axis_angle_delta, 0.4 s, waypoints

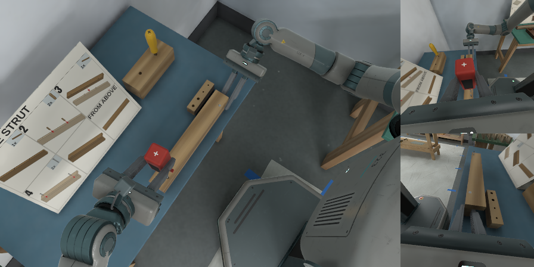R 488 -160 20, -4 79 -61, 100 5 0, 18. L 473 142 280, 13 -76 -64, -99 -17 1, 42. Base. Camera 295 220 1002, 19 -24 -95, -80 -60 0

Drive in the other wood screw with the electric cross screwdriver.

right position: 0.0 0.0 0.0; rotation: 1.00 0.07 0.00 0.5; gripper: 0.0
left position: 0.0 0.3 0.1; rotation: -0.34 0.22 0.91 0.1; gripper: 3.2
base: 0.0 0.0 0.0
